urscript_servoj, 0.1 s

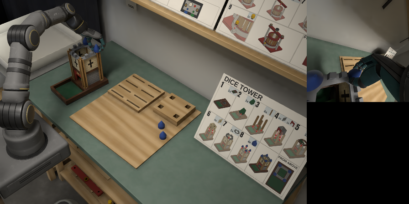R joints -42 40 -12 69 -31 68 91, 555 208 207, 1 0 -100, 67 -74 1, 21, tips 13 21 105, 21 56 105, 5 55 105. Torso joints 578. Base. Camera -201 -939 1119, 51 53 -68, 71 -70 0
servoj([-0.7263, 0.6992, -0.2164, 1.1974, -0.5472, 1.1896, 1.5960])
rq_move(187)
set_thumb([0.013, 0.021, 0.105])
set_index([0.021, 0.056, 0.105])
set_middle([0.005, 0.055, 0.105])
set_torso([0.578])
set_base([0.000, 0.000, 0.0000])

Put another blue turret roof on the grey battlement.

servoj([-0.7262, 0.6999, -0.2168, 1.2001, -0.5476, 1.1871, 1.5976])
rq_move(233)
set_thumb([0.015, 0.038, 0.100])
set_index([0.019, 0.046, 0.103])
set_middle([0.005, 0.048, 0.102])
set_base([0.000, 0.000, 0.0001])
